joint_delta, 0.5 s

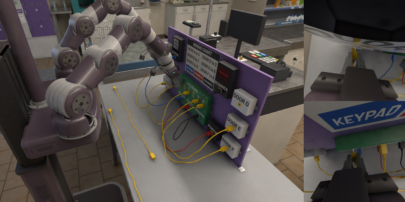R joints -33 63 -13 79 -25 32 53, 585 96 1020, 42 0 -91, 0 -100 0, 16. L joints 14 38 10 90 19 19 -32, 586 296 1043, 41 -1 -91, -1 -100 0, 16. Torso joints 796. Base. Camera 108 -747 1537, 31 78 -55, 93 -37 0

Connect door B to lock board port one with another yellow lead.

R518558486399541546438485 L491558473427460535550484 B500500500
